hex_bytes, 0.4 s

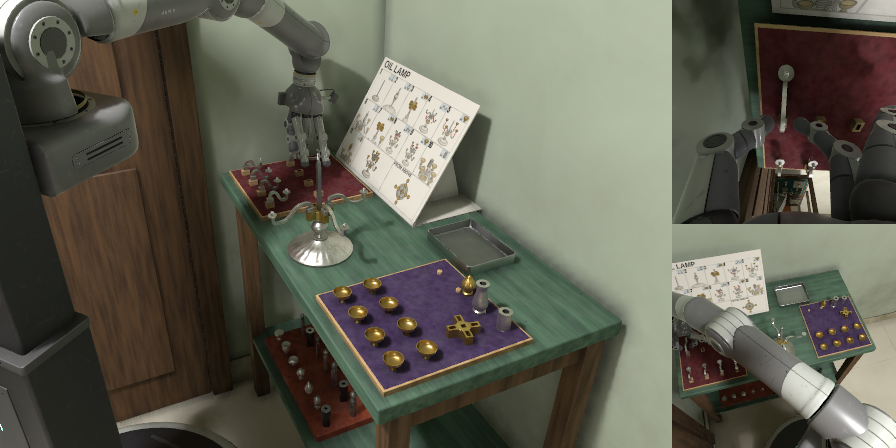R -108 653 1488, -14 99 -6, 42 0 -91, 25, tips 0 -26 176, 30 122 159, 0 23 178, -30 125 156. Base. Camera 712, 0 51 86, 100 1 0

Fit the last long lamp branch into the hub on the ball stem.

803801817800800800D40800800800800800800800800800800800800800800800
